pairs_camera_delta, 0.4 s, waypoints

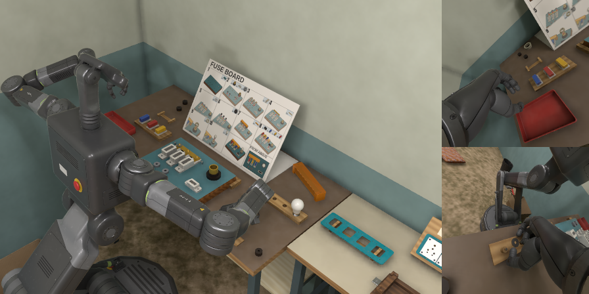R 22 307 1669, -1 78 62, -100 -3 2, 17, tips 17 25 106, 17 70 107, 6 43 74, -10 40 66, -21 39 59. L -445 -230 2065, -1 79 62, -74 41 -53, 28, tips 15 -25 124, 24 -68 125, 6 -68 126, -10 -40 66, -22 -39 59. Base. Camera 1272, 1 -79 -62

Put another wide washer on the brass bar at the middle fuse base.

R: position x=+0 y=+2 z=+2 rotation rx=+0.0 ry=+0.3 rz=+0.0 grip=-6 thumb thumb_x=+0 thumb_y=+5 thumb_z=+0 index index_x=+0 index_y=-4 index_z=+0 middle middle_x=+0 middle_y=+0 middle_z=+0 ring ring_x=+0 ring_y=+1 ring_z=-1 little little_x=+0 little_y=+0 little_z=+0 | L: position x=+0 y=+0 z=+0 grip=-1 thumb thumb_x=+0 thumb_y=+0 thumb_z=+0 middle middle_x=+0 middle_y=+0 middle_z=+0 ring ring_x=+0 ring_y=+0 ring_z=+0 little little_x=+1 little_y=+0 little_z=-1 | base forward=+0 left=+0 turn_left=+0.0
